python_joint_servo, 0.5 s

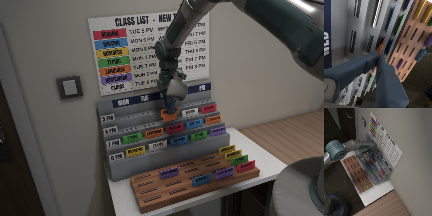R joints 2 55 73 0 50 -83, 717 -29 193, 3 -1 -100, -99 16 -4, 1. Torso joints 383. Camera -75 431 591, 81 -43 -39, -49 -87 -7
arm.servo_j([0.041, 0.956, 1.275, -0.007, 0.872, -1.442])
arm.gripper.move(0.001)
torso.move(0.383)

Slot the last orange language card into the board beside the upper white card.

arm.servo_j([0.071, 1.032, 1.137, -0.012, 0.923, -1.469])
arm.gripper.move(0.000)
